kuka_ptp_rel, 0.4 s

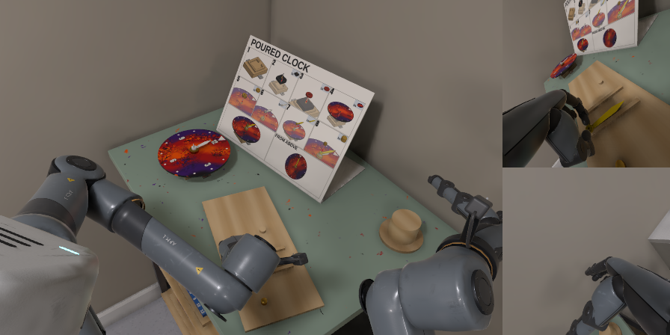R joints 36 24 -33 120 -5 -73 138, 636 -27 353, 67 73 -16, 70 -68 -21, 96, tips 17 -13 122, 29 106 123, 6 107 125, -18 107 121. L joints 33 66 -64 138 34 -114 143, 416 244 36, -1 0 -100, -35 -94 1, 1, tips 17 -32 108, 25 -55 109, 6 -44 66, -13 -42 58. Torso joints 680. Camera 129 -144 783, 46 57 -68, 77 -63 -1

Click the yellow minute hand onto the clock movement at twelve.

L: PTP_REL {A1 0.12, A2 0.23, A3 0.75, A4 0.58, A5 0.67, A6 -0.58, A7 -0.14}
L: GRIP(0.5)
